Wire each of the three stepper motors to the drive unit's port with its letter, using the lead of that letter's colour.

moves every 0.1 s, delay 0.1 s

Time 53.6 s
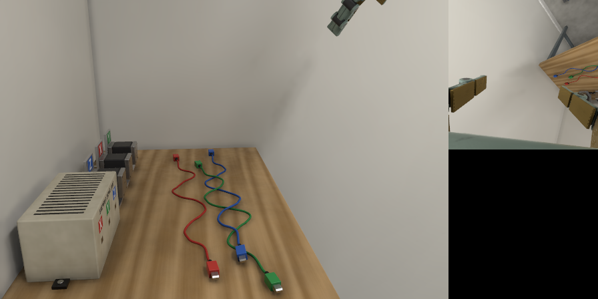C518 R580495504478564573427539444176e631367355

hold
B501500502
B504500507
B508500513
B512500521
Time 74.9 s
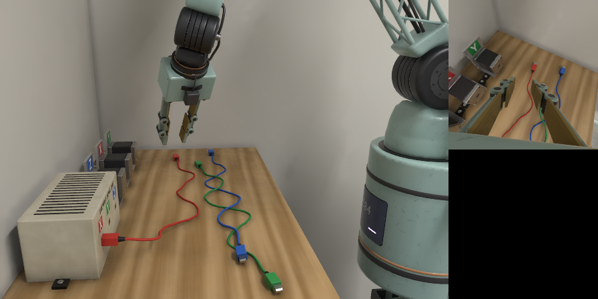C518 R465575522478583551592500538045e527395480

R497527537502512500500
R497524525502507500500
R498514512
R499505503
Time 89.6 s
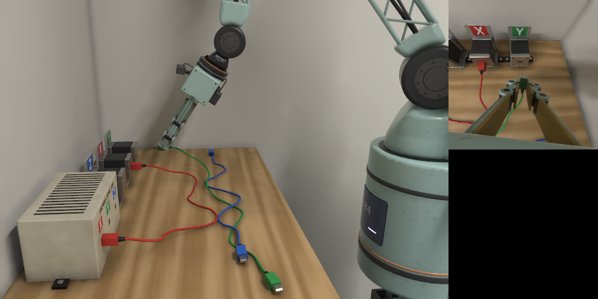C518 R457582530446584504507499600017e531396515

R481509499499487501500
R487507499
hold
R500499499500500501500
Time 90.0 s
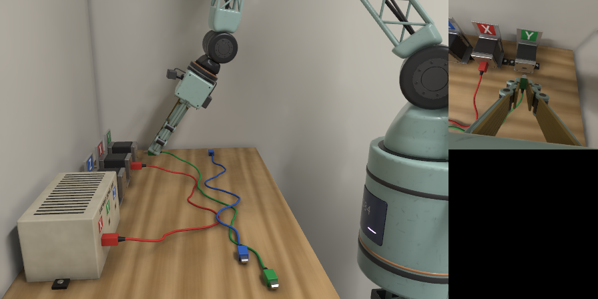C518 R451585530445584495492500600017e527401521

hold
hold
R495500499
R491500498
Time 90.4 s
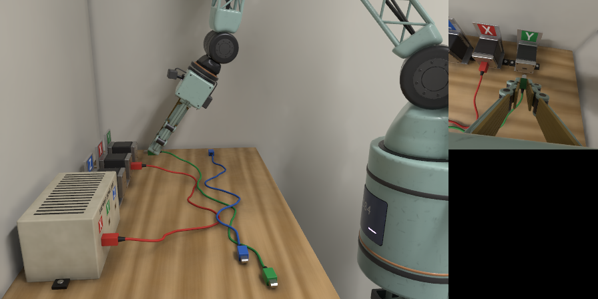C518 R451585530445583495492500600017e527401521

R489501498
R489500499
R490500499
R491500499
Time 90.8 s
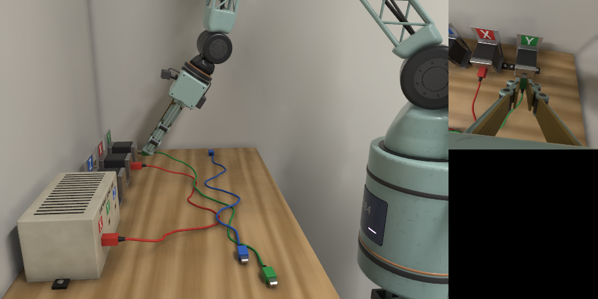C518 R446585529445584495492500600017e525402520

R491499499
R490500499
R489500499
R488500499
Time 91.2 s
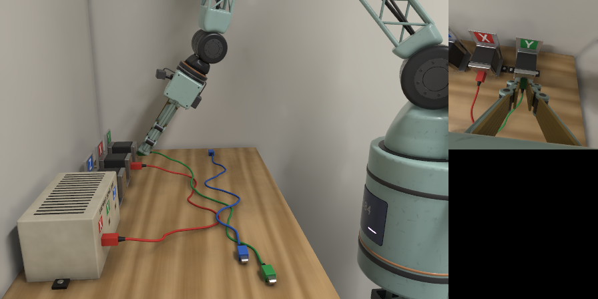C518 R443585529446584495492500600017e524402519

hold
hold
R495500500
R498500500
